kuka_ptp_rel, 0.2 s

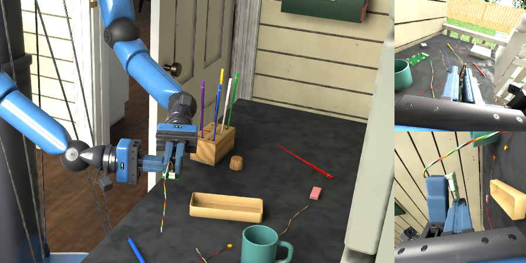R joints -1 -15 79 143 -31 123, 501 -136 154, 94 33 0, -1 1 -100, 0. L joints -27 13 64 86 -40 83, 529 -177 181, 36 -90 -23, -93 -37 -1, 13. Torso joints 845. Base. Camera 1034 -1180 799, -37 82 -43, 90 43 5

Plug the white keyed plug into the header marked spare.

R: PTP_REL {A1 -0.02, A2 -0.15, A3 0.18, A4 0.05, A5 0.00, A6 -0.06}
R: GRIP(0.2)
L: PTP_REL {A1 1.32, A2 1.50, A3 -2.11, A4 0.11, A5 -4.41, A6 -1.05}
L: GRIP(3.0)
